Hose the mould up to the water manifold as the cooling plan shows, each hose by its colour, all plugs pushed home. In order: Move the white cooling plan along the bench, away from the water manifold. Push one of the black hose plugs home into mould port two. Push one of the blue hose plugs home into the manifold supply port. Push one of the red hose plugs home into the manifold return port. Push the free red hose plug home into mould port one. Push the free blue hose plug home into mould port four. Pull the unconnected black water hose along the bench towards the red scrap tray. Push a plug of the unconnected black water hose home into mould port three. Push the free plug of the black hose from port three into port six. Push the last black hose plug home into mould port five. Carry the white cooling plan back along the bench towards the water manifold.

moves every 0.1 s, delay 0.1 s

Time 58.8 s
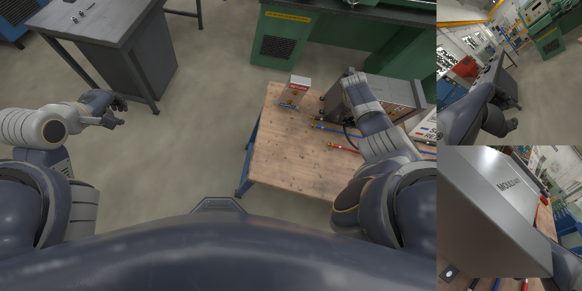C566 R649663353499600495598500482015t514532624i521563625m504562625r488559621l472562609e604592286 L426605322500598521499521402025t515473624i521433625m505433625r488432621l473430609e409617236 E500566

Ri500502500m500503500
Rt500499500m501500500
Rm500499500
Rm500499500
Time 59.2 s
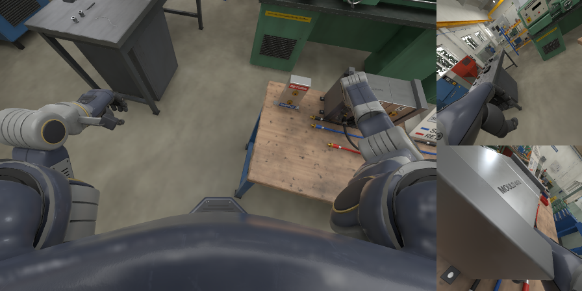C566 R649662353499600496598500482026t515527624i521567625m504567625r487567622l472568609e604592286 L426605322500598521499521402025t515473624i521433625m505433625r488432621l473430609e408617235 E500566

hold
hold
R497501494501503500500
R496502488503506500500
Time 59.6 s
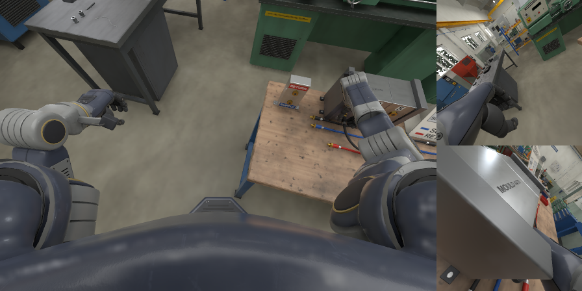C566 R649662353499600496598500481025t515527624i521567625m504566625r487567622l472569609e604592286 L426605322500598521499521402025t515473624i521433625m505433625r488432621l473430609e409617235 E500566

R495502486503507499500
R496501487503506499500
R497500492502504500500
R499499496
